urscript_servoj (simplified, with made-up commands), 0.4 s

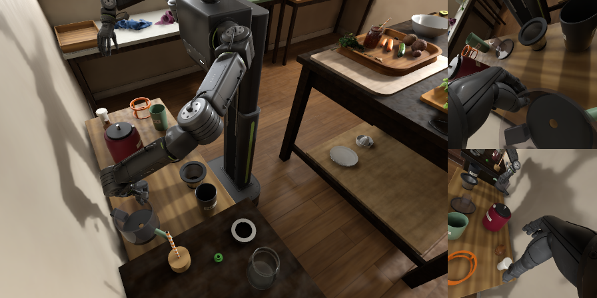R joints 72 105 -81 112 131 -54 -64, 373 -399 368, 8 12 -99, 57 81 14, 81, tips 13 -10 103, 18 89 104, 3 90 105, -11 90 102, -24 88 86. L joints 75 43 -107 60 117 -71 -121, 513 315 146, 15 18 -97, 62 75 23, 0, tips 12 -34 104, 19 -44 105, 4 -45 105, -8 -34 48, -18 -35 43. Torso joints 835. Base. Camera 501 835 887, -35 -58 -73, -86 51 0
right: servoj([1.2654, 1.8339, -1.4121, 1.9611, 2.2891, -0.9471, -1.1103])
right: rq_move(0)
right: set_thumb([0.013, -0.010, 0.103])
right: set_index([0.018, 0.089, 0.104])
right: set_middle([0.003, 0.090, 0.105])
right: set_ring([-0.011, 0.090, 0.102])
right: set_little([-0.024, 0.088, 0.086])
left: servoj([1.3090, 0.7504, -1.8737, 1.0537, 2.0416, -1.2402, -2.1202])
left: rq_move(255)
left: set_thumb([0.012, -0.034, 0.104])
left: set_index([0.019, -0.044, 0.105])
left: set_middle([0.004, -0.045, 0.105])
left: set_ring([-0.008, -0.034, 0.048])
left: set_little([-0.018, -0.035, 0.043])
set_torso([0.835])
set_base([0.000, 0.000, 0.0000])

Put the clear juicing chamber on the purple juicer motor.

right: servoj([1.2651, 1.8358, -1.4139, 1.9618, 2.2901, -0.9462, -1.1131])
left: servoj([1.3646, 0.7938, -1.8827, 1.2465, 2.0048, -1.1810, -1.8914])
left: set_thumb([0.016, -0.062, 0.089])
left: set_index([0.016, -0.030, 0.098])
left: set_middle([0.004, -0.030, 0.096])
left: set_ring([-0.009, -0.035, 0.047])
left: set_little([-0.018, -0.034, 0.043])
set_base([0.000, 0.000, 0.0003])
